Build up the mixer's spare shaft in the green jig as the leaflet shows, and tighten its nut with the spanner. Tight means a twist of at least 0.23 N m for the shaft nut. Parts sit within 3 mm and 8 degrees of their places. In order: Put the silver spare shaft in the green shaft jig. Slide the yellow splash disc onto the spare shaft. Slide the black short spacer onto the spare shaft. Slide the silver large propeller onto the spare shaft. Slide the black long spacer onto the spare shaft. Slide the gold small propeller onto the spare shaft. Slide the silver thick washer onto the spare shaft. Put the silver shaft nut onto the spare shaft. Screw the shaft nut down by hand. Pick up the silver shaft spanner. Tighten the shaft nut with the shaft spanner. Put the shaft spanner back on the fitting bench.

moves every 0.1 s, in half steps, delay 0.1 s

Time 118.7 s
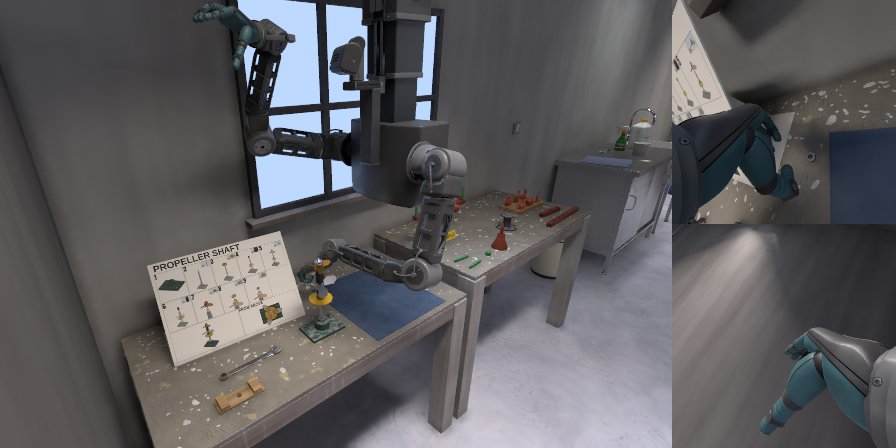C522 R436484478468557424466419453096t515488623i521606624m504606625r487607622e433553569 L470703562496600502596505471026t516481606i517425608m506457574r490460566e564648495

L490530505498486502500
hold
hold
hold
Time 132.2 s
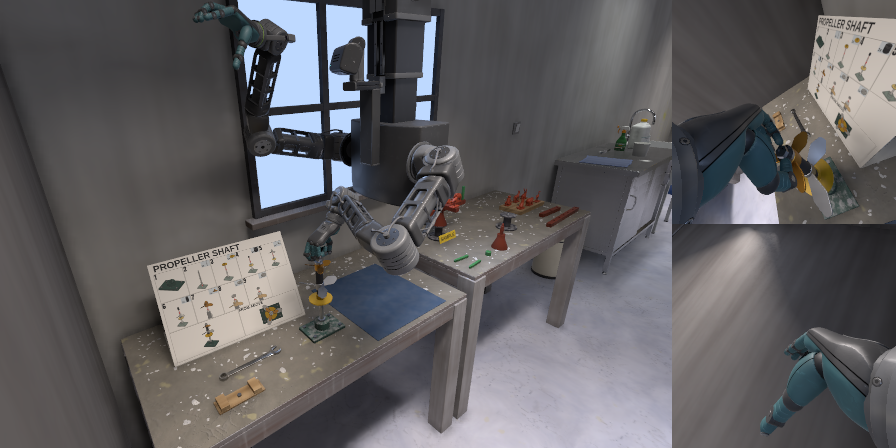C522 R436484478468557424466419453096t515488623i521606624m504606625r487607622e434553569 L484649520499600502565499576013t517473606i518433608m506456574r490460566e527600453

L500498498498440498500e425406537
L502500502500454498500e454442529
L502500502500478498500
L500500500
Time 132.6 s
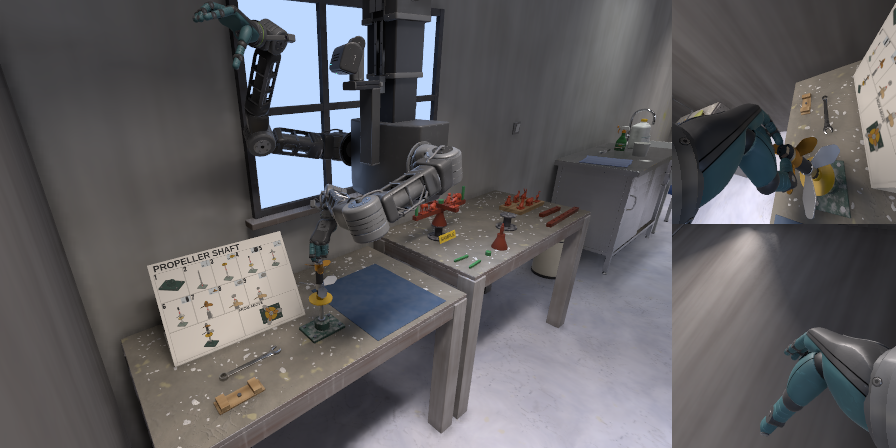C522 R436484478468557424466419453096t515488623i521606624m504606625r487607622e434553569 L484649520499600500533500595013t517473606i518433608m506456574r490460566e517587459

hold
hold
hold
L498500498500502500500t500495500i500505500e498488500
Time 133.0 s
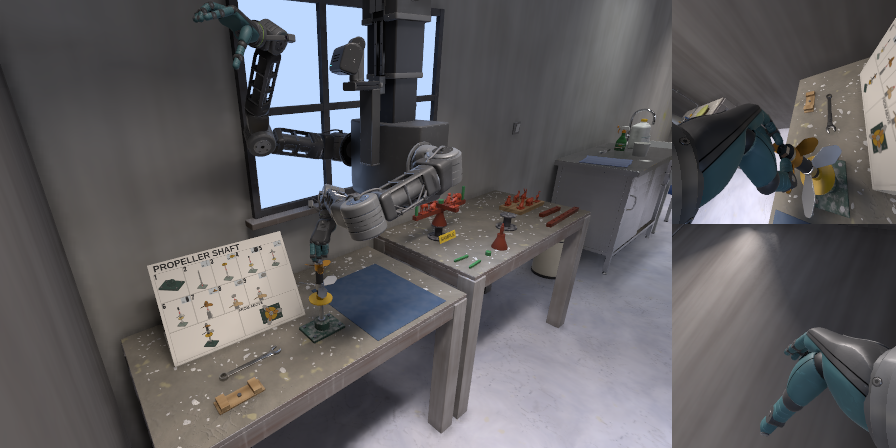C522 R436484478468557424466419453096t515488623i521606624m504606625r487607622e434553569 L484649520500600500532500595013t517473606i518433608m506456574r490460566e517587459

L498500496e496478498
L498500496500502500500i500505500e494474500
L498500496500502500500i501506499e496480500
L498500498500502500500i500500499e498488500
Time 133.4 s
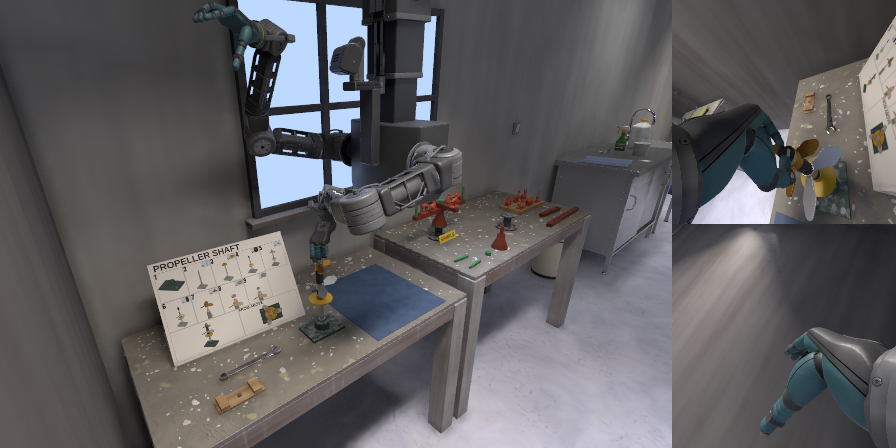C522 R436484478468557424466419453096t515488623i521606624m504606625r487607622e434553569 L483649519500600500534500594006t517468606i518438608m506456574r490460566e516582458

L500500498500508500500t500499500e502490494
L500500502500546500500t500501499i500502499e512470479
L500500502500586500500t500498498i501506498m500500498r500500498e525438462
L500500500500604500500t501495497i502509497m500500497r500500497
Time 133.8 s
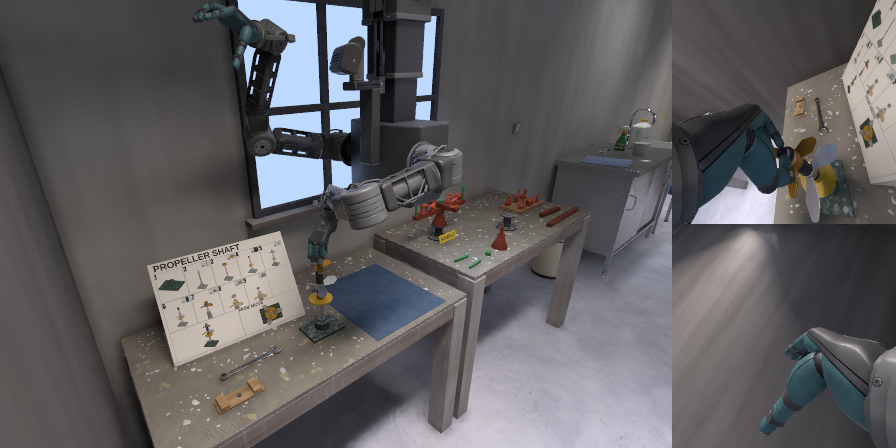C522 R436484478468557424466419453096t515488623i521606624m504606625r487607622e433553569 L483649519500600500562500578006t518469606i518439607m506456574r490460566e518575454

L500500502500608500500m500500497e561448436
L500500504500610502500t500493497i501508497m500500497r500500497
L500500504500610502500i501508497m500500497r500500497e574446445
L500500502500608500500m500500497
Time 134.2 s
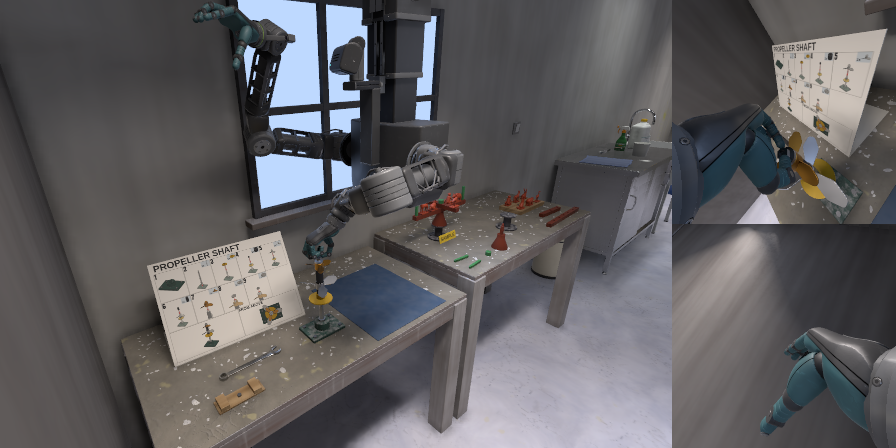C522 R436484478468557424466419453096t515488623i521606624m504606625r487607622e433553569 L483649520500600500600500509005t517468606i518440608m506456570r490460562e532564442

L498502504500606500500t501493497m500500497r500500497e545428481
L500502504502598500500
L500502504502590500500m500500497r500499497e487398539
L500504504502586500500
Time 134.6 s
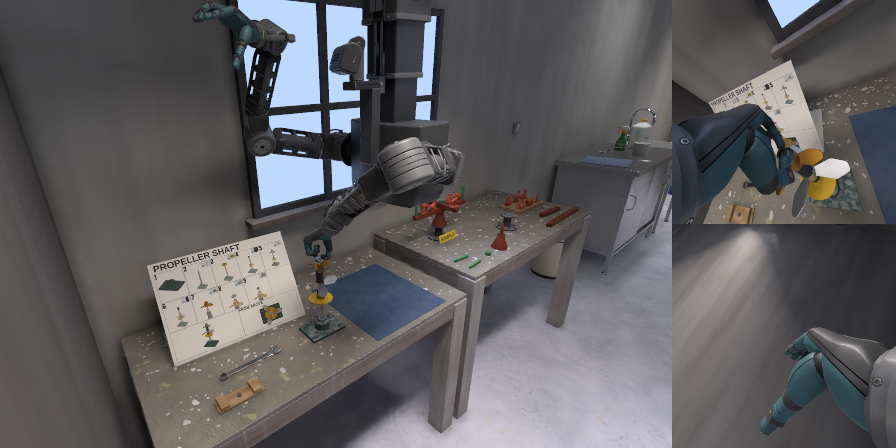C522 R436484478468557424466419453096t515488623i521606624m504606625r487607622e433553569 L483649520500600500580500440005t517468606i519440608m506456566r490460558e536545443

L498504504500590500500m500500497r500499498
L498502502500590500500e433410623
L498502502500584500500e450462585
L502504500500578498500m500499499r500499499e465500544
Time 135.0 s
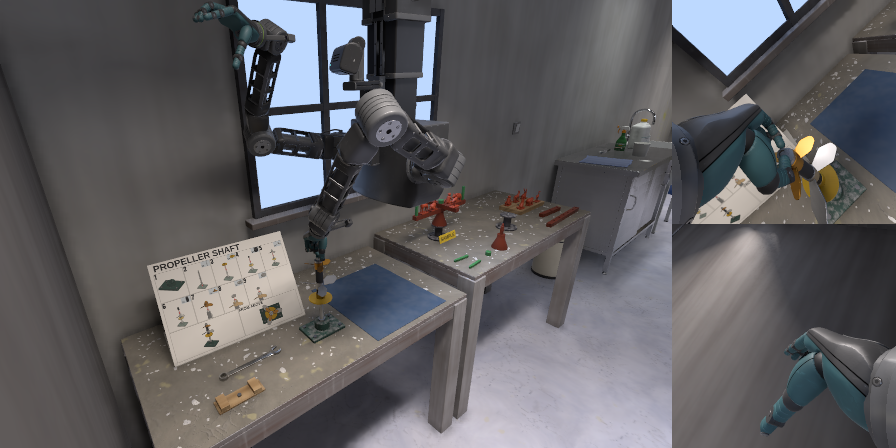C522 R436484478468557424466419453096t515488623i521606624m504606625r487607622e433553569 L482648521499600500527501404005t517468606i519440608m506456564r490459557e525527464

L502504502500578498500e468522520
L502504504500590500500e470542504
L502504504500602500500e466562494
L502504504500606500500e467576490
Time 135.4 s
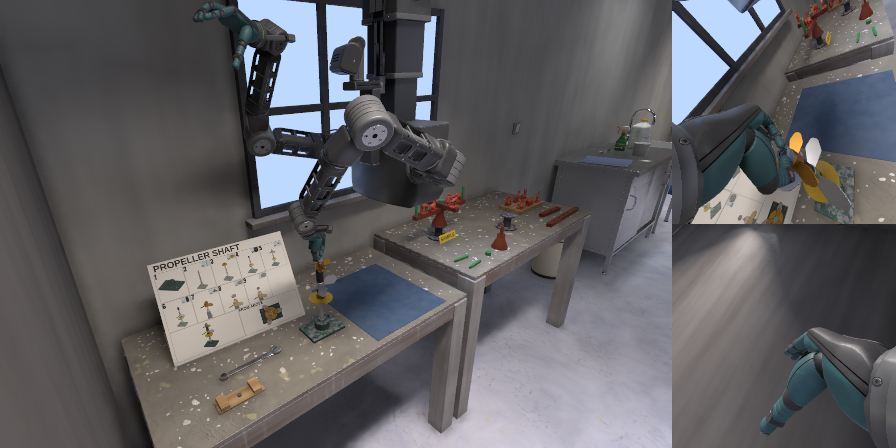C522 R436484478468557424466419453096t515488623i521606624m504606625r487607622e434553569 L483649521500600501461501408005t517468606i519440608m506455563r490458556e518535466

L500504504500608502500e467586490
L500504504500608502500e468590496
L500504504500606502500e470590504
L502504504500606502500e473588510
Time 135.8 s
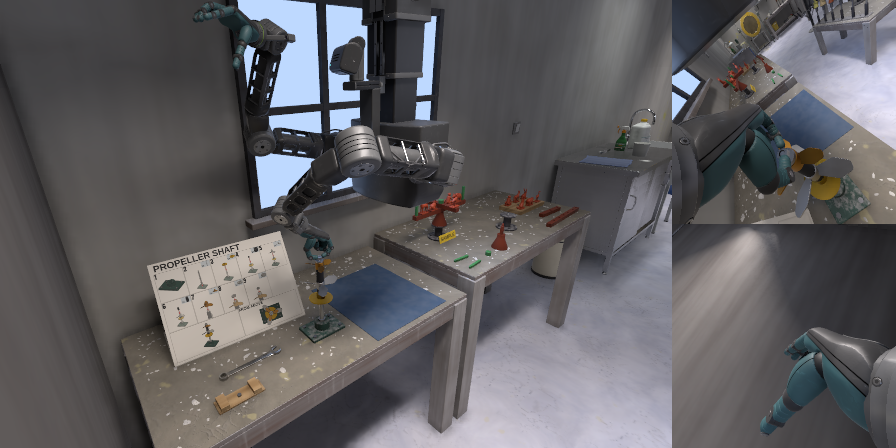C522 R436484478468557424466419453096t515488623i521606624m504606625r487607622e433553569 L483649521500600501406500465005t518468607i519440608m506455563r490458556e512552465

L502504502500608502500e477582514
L502504502500608502500e481582517
Re500500502 L502504504500608502500e489582513
L502504504500608502500e497584508
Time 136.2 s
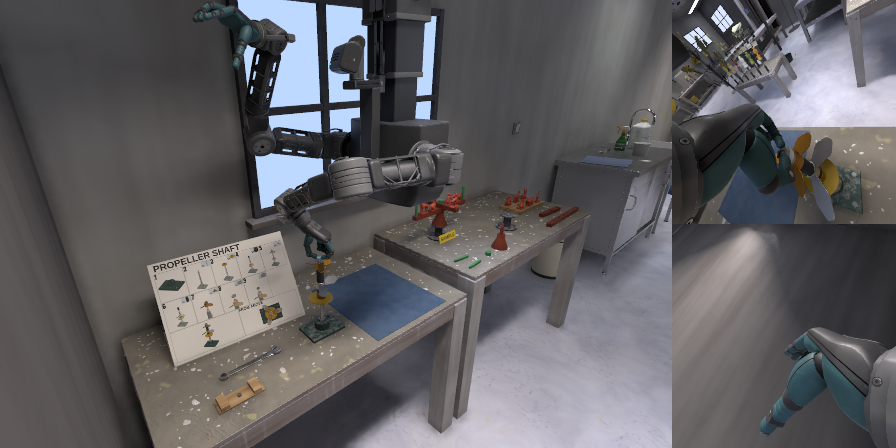C522 R436484478468557424466419453096t515488623i521606624m504606625r487607622e433553569 L484649520500600500410500543005t518468607i519440608m506455563r490458556e509569467

L502502504500594502500e502564504
L502502504500554500500
L500502502500518500500
L500502502t502493496r500499500
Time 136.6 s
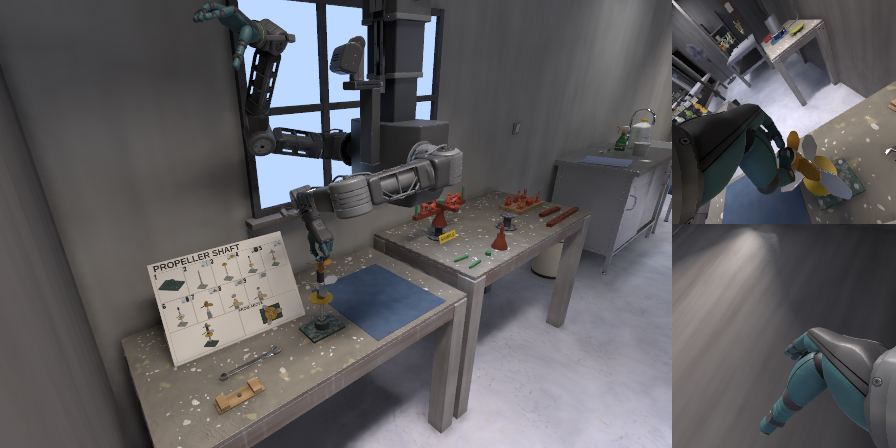C522 R436484478468557424466419453096t515488623i521606624m504606625r487607622e433553569 L484649520500600500437500578005t518468607i519440608m506455563r490458556e509577467

Lt501496497i500505498
Lt501498498i500503499
Lt500499500i500501500r500501500
L500500502500496500500t500502500i501499500
L500502502500488500500t499504501i500496500
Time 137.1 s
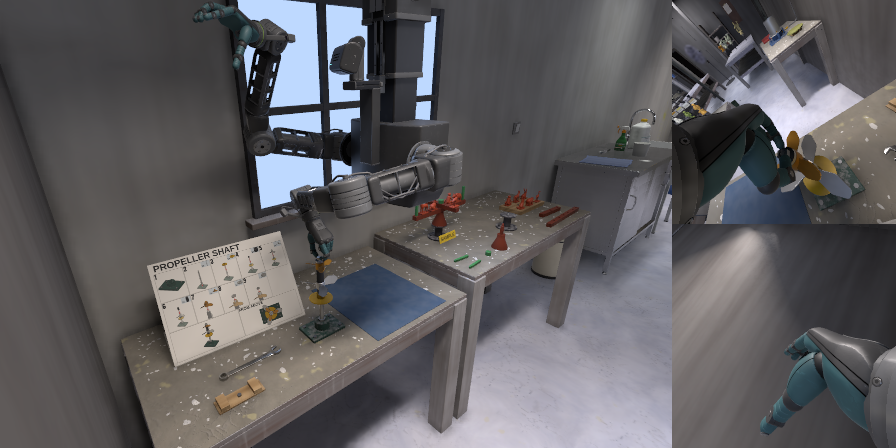C522 R436484478468557424466419453096t515488623i521606624m504606625r487607622e433553569 L484649521500600500436500577006t518468607i518440608m506455563r490458556e509577468

L500504502502470500500t500506500i500495500e500502500
L500502502502436500500t499504500e503480492
L500500500500408498500t500501499i499497500m500501505r500501504e507476484
L498498500500394498500m500500506r500502506
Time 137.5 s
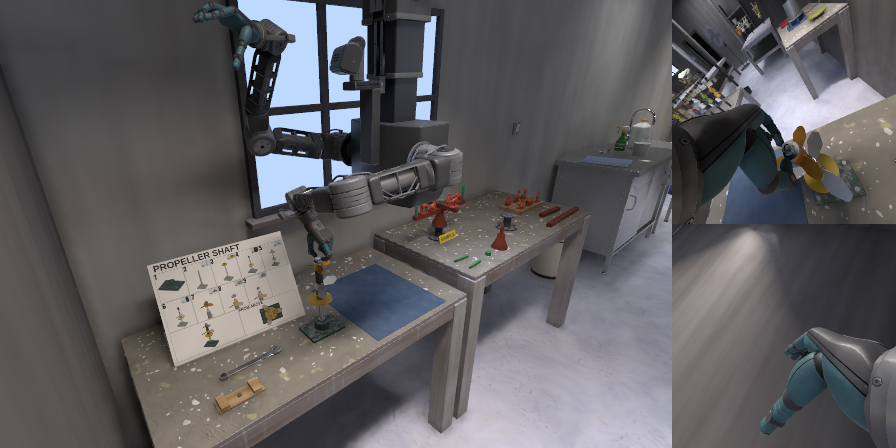C522 R436484478468557424466419453096t515488623i521606624m504606625r487607622e433553569 L484649521499600500414500552014t517474607i518435608m506455563r490458556e509574466

L496498502502392498500m500500506r500502508
L498500500502394500500m500500506
L498500500500394500500m500501505r500500504
L498500500500394498500m500501504
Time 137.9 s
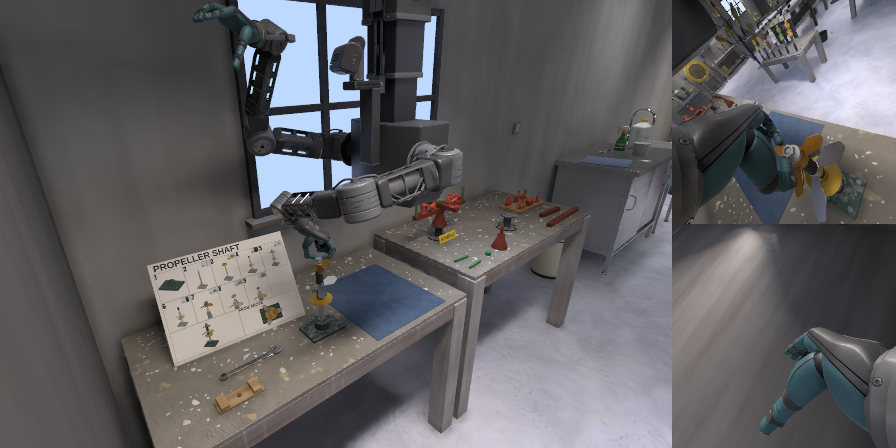C522 R436484478468557424466419453096t515488623i521606624m504606625r487607622e433553569 L483649521499600500403499474013t518473606i518434608m506456571r490460564e518578455

L496500498502394498500
L498500498502394500500r500500501
L500498498500394500500
L500500498500394500500
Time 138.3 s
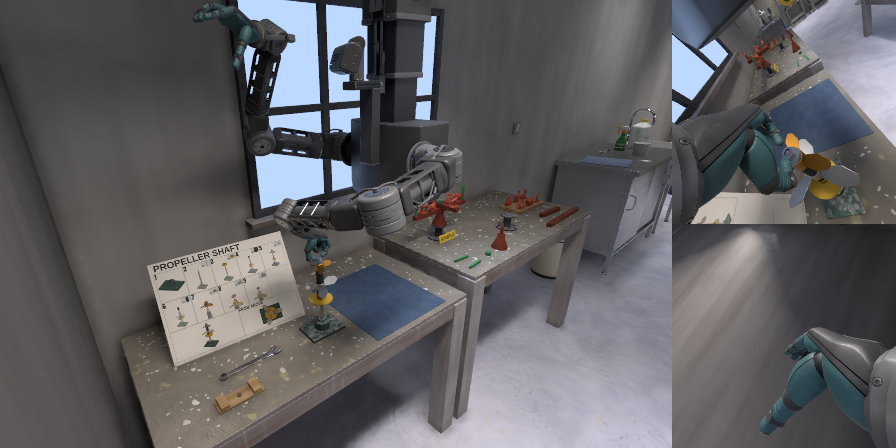C522 R436484478468557424466419453096t515488623i521606624m504606625r487607622e433553569 L482649521500600500451500413013t518473606i518434608m506457574r490460566e532579442

L498500498502398500500
L500498498502412500500
Re500502500 L500498500502424500500e525432484
L500500502502436500500e498402502
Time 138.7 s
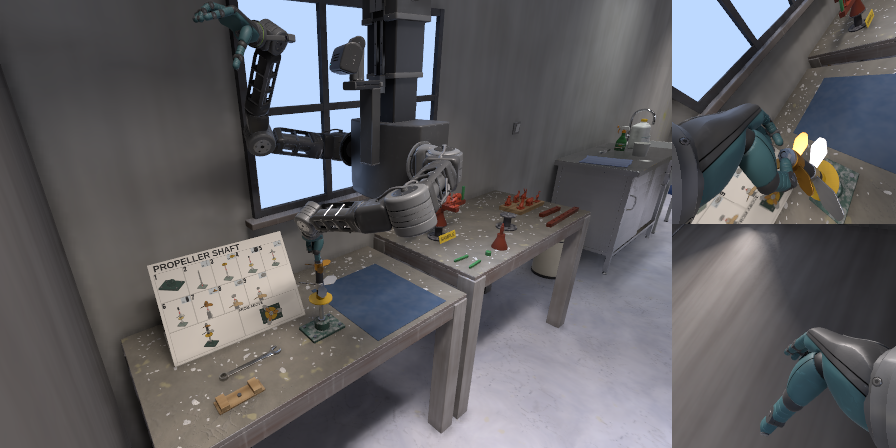C522 R436484478468557424466419453096t515488623i521606624m504606625r487607622e433553569 L482649521500600499520499402013t518473606i518434608m506457574r490460566e543570435

L500500500502456500500e487416513
L503498510502476500500e476424522
L505500516502484498500e447380560
L504500506502484498500e432342601
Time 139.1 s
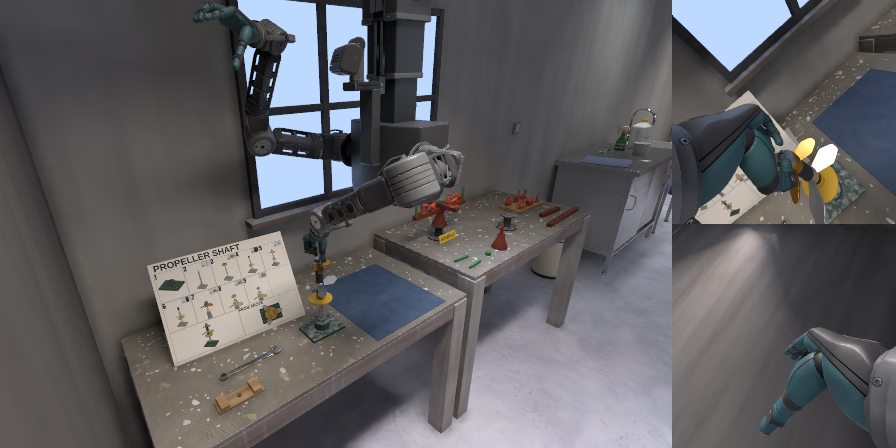C522 R436484478468557424466419453096t515488623i521606624m504606625r487607622e433553569 L483649522500600501547501412013t518473606i518434608m506457574r490460566e536548442

L500502494500482498500
L499500490500480500500e458402605
L498500494500480502500e475444568
L496500498498480502500e492478527
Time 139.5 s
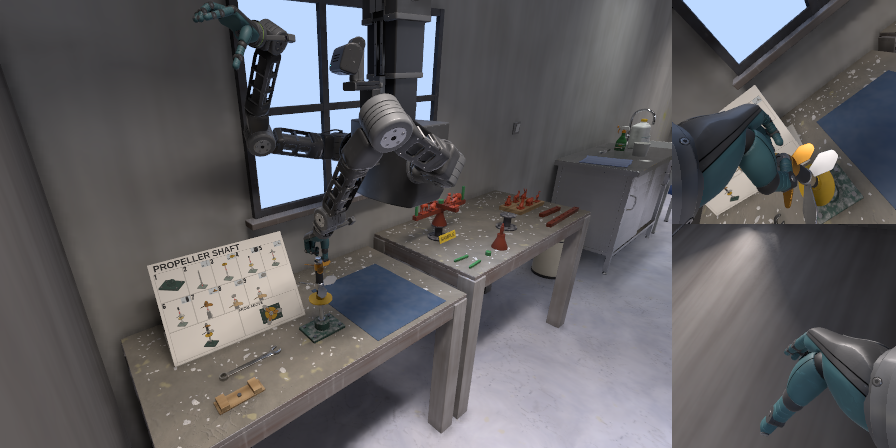C522 R436484478468557424466419453096t515488623i521606624m504606625r487607622e433553569 L482649520500600501559501419013t518473606i518434608m506457574r490460566e527526462

L498500498498482500500e498496506
L500500500500482500500e500496504
L500500500500482500500t499500500e497494508
L502500500500468498500e495490518
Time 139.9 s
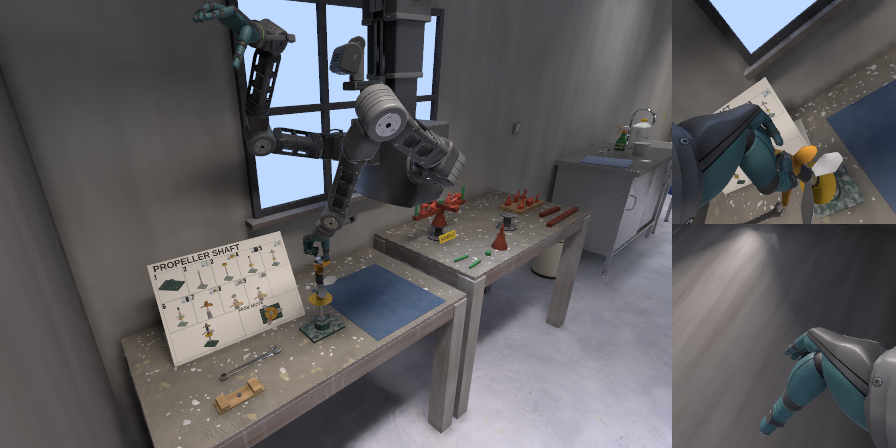C522 R436484478468557424466419453096t515488623i521606624m504606625r487607622e433553569 L482649520499600500570501428013t518473606i518434608m506457574r490460566e526525464

L500500500500444498500
L502502500500430498500e475476562
L500500498500422500500e477492544
L500500496500412500500e479518511
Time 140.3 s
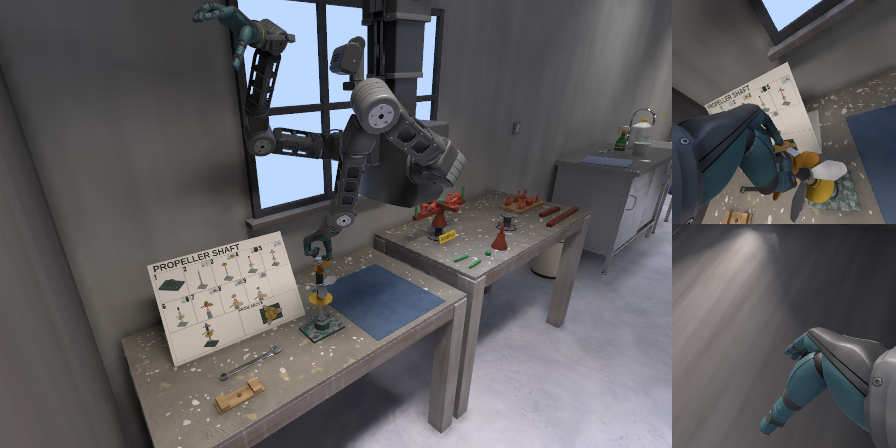C522 R436484478468557424466419453096t515488623i521606624m504606625r487607622e433553569 L482649520500600500593500463013t517473606i518434608m506457574r490460566e522521473

L500500496500406500500e478552476
L502500496500400498500e474590448
L502500494500394498500e468626438
L502500494500392498500e470656444
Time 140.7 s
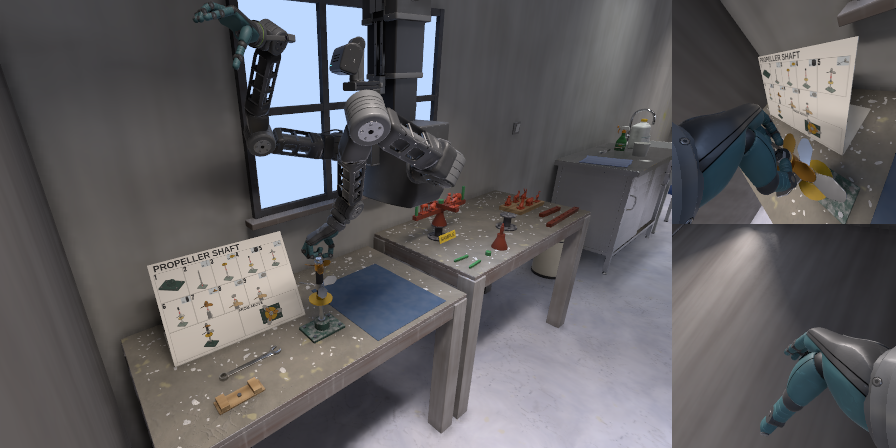C522 R436484478468557424466419453096t515488623i521606624m504606625r487607622e433553569 L483649520500600501594500533013t517473606i518434608m506457574r490460566e517539464

L502500496500392500500e475666464
L500502496498392498500
L500502498498412498500
L498500502498454500500
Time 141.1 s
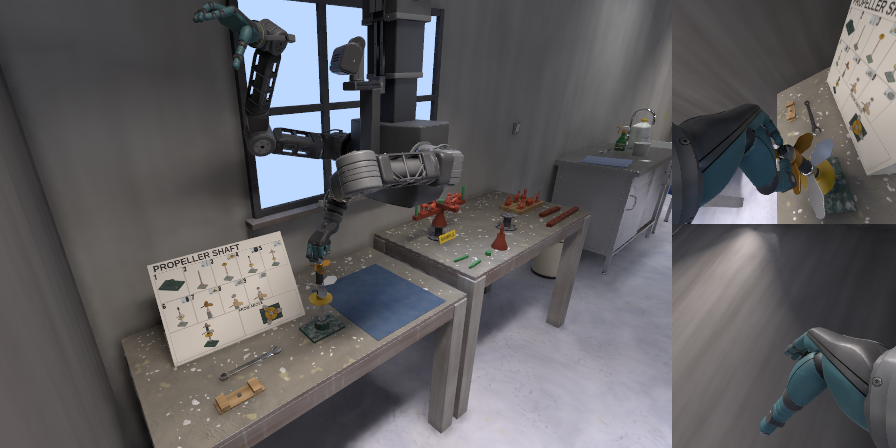C522 R436484478468557424466419453096t515488623i521606624m504606625r487607622e433553569 L483649519501600501543499590013t517473606i518434608m506457574r490460566e512565462

hold
hold
hold
hold
L498502498500498502500t500495500i500505500
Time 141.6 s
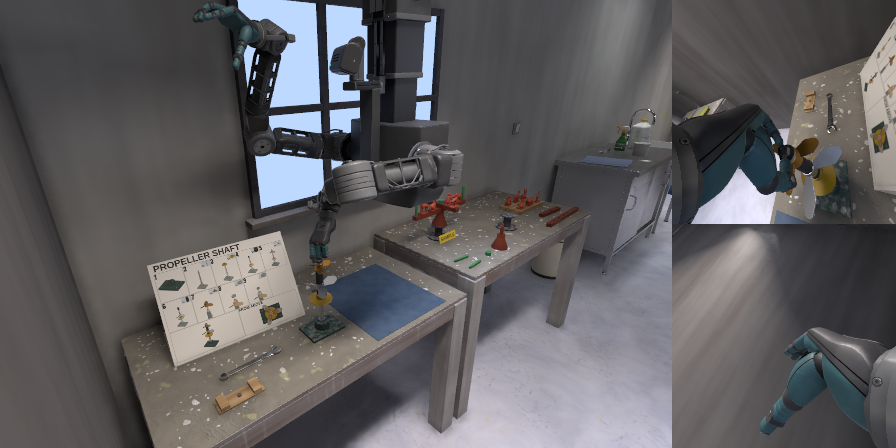C522 R436484478468557424466419453096t515488623i521606624m504606625r487607622e433553569 L483649519501600500532500595013t517473606i518434608m506457574r490460566e511567463

L498502496500496502500
L498500496500494500500t501496500i501505500
L498500498500494500500t501498500i501505500
L498500500i501505500
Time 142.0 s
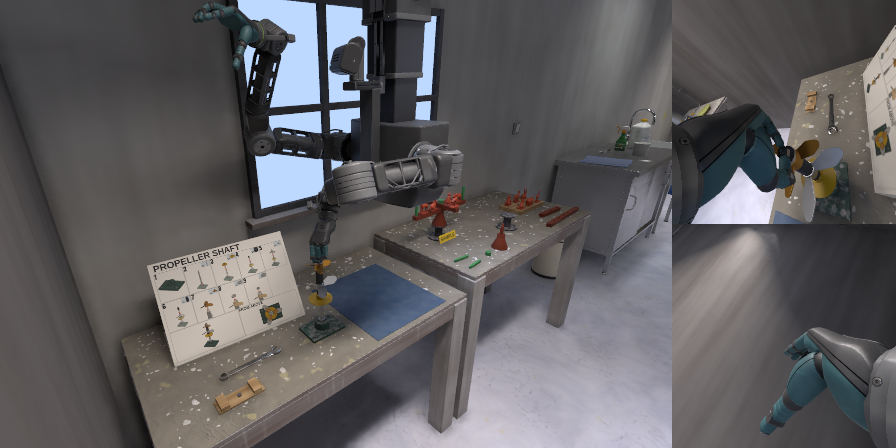C522 R436484478468557424466419453096t515488623i521606624m504606625r487607622e433553569 L483649518500600500529500596006t517468606i518438608m506457574r490460566e511567463

L500500500500506500500t500502499i500501499
L500500500500544500500t500499499i500503498m500500499r500500499
L500500502500586500500t500495497i500505496m500500497r500500497
L502500502500606500500t500493497i501506497e553484432
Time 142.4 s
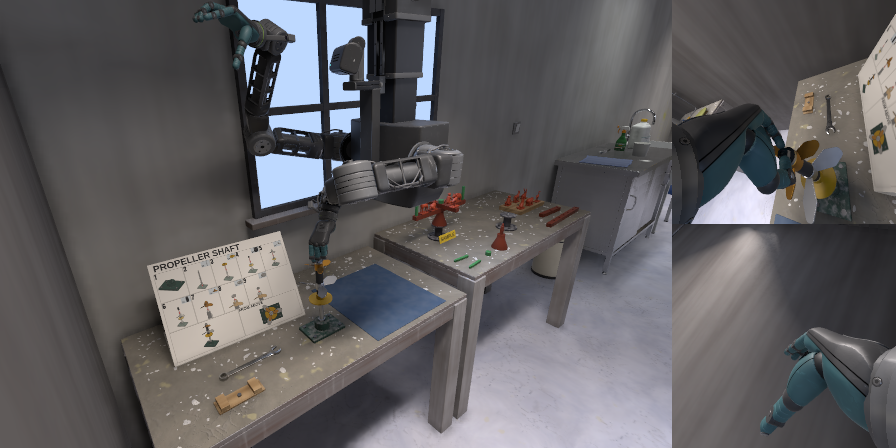C522 R436484478468557424466419453096t515488623i521606624m504606625r487607622e433553569 L483649519500600500557500582005t518469606i518440607m506457573r490460565e514562460

L500500502500610500500t500493497i501508497m500500497r500500497e570500421
L500500502500610500500t501493497m500500497r500500497
L500500504500610502500m500500497e572450443
L500500504500610502500m500500497r500500497e565438461
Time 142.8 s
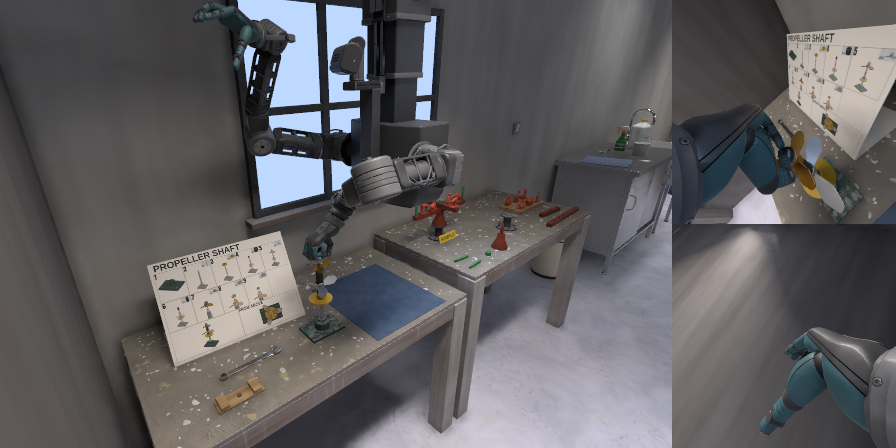C522 R436484478468557424466419453096t515488623i521606624m504606625r487607622e433553569 L482649519500600500597500524005t518468606i518440608m506457569r490460562e528558445

L500502504500608500500
L500502504502602500500m500500497r500499497e528426504
L500502504502596500500e495410540
L500504504500594500500
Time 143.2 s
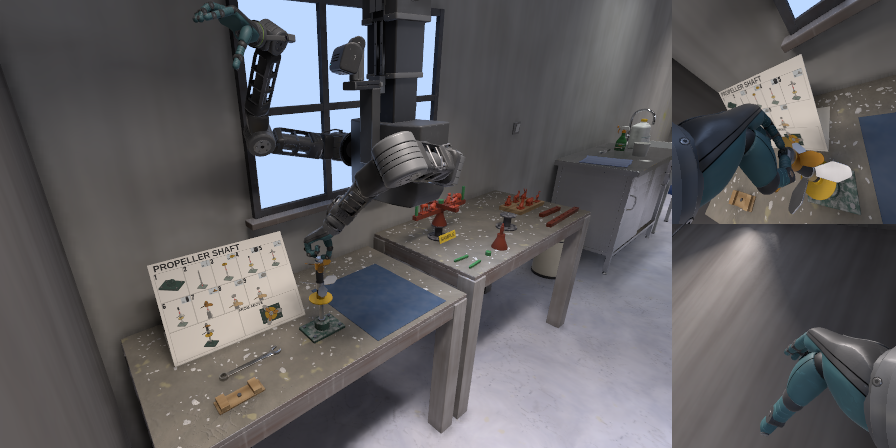C522 R436484478468557424466419453096t515488623i521606624m504606625r487607622e433553569 L482649520499600500586500449005t518468606i518440608m506457566r490459558e534541446

L498504504500598498500m500499498r500499498
L500504502502604498500e443442596
L500504504502608500500e449484568
L502504504500608500500m500499499r499499499e457522533
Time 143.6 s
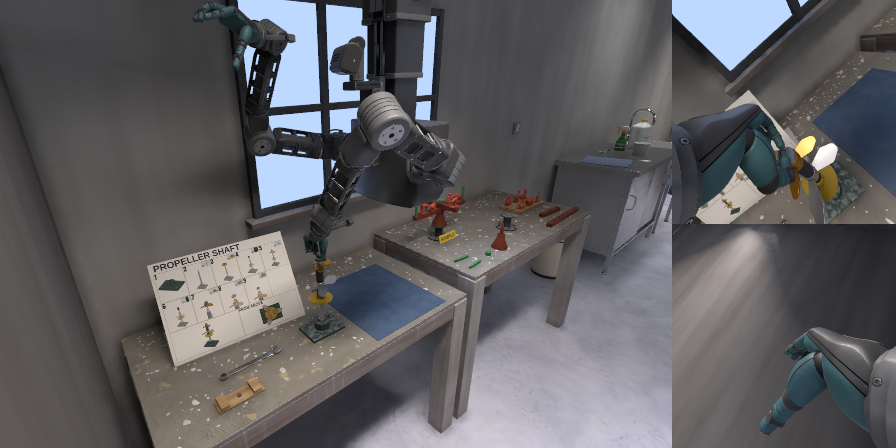C522 R436484478468557424466419453096t515488623i521606624m504606625r487607622e433553569 L482649521499600501527501404005t518468606i518440608m506456564r490458556e524529463

L502504504498608500500e461550507
L500504504498608500500e464570493
L500504504500608500500e465584489
L500504502500608500500e464594495
